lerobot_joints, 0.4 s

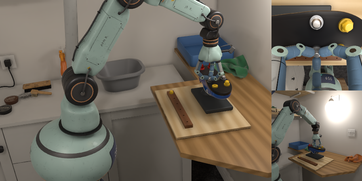R joints -15 22 93 -3 58 130, 489 133 1051, 1 0 -100, -39 -92 0, 11, tips 0 -14 132, 12 6 132, -12 6 132. Torso joints 291. Base. Camera 183 -1139 1690, 0 89 -46, 100 -4 -7
{"j1.pos": -15.4, "j2.pos": 21.5, "j3.pos": 93.2, "j4.pos": -2.5, "j5.pos": 58.2, "j6.pos": 129.7, "grip.pos": 8, "thumb_x.pos": 0.0, "thumb_y.pos": -13.5, "thumb_z.pos": 132.3, "index_x.pos": 11.9, "index_y.pos": 6.3, "index_z.pos": 132.2, "middle_x.pos": -11.9, "middle_y.pos": 6.4, "middle_z.pos": 132.1, "t1.pos": 290.8, "forward.pos": 0.0, "left.pos": 0.0, "turn_left.pos": 0.0}

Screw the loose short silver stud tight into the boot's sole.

{"j1.pos": -15.4, "j2.pos": 21.7, "j3.pos": 93.0, "j4.pos": -2.3, "j5.pos": 58.6, "j6.pos": 161.0, "grip.pos": 8, "thumb_x.pos": 0.0, "thumb_y.pos": -14.3, "thumb_z.pos": 132.3, "index_x.pos": 12.8, "index_y.pos": 6.6, "index_z.pos": 132.2, "middle_x.pos": -13.1, "middle_y.pos": 6.6, "middle_z.pos": 132.2, "t1.pos": 290.8, "forward.pos": 0.0, "left.pos": 0.0, "turn_left.pos": 0.0}
